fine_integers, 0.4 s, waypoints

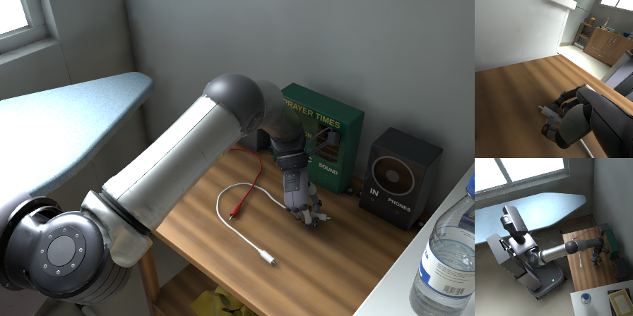R 463 -389 779, 12 -50 -86, -99 0 -14, 1, tips 14 28 90, 17 48 91, 5 37 54, -8 35 48. Base. Camera -206 -471 1473, 73 28 -63, 34 -94 -1
46290,-38932,77884,19372,-20164,6584,121,1424,2845,8961,1700,4789,9119,527,3662,5387,-843,3491,4828,0,0,0

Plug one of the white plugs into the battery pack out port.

46269,-38936,80119,19363,-20164,6598,0,1525,3046,8958,1596,4391,8919,527,3761,5303,-843,3570,4745,-7,8,-1
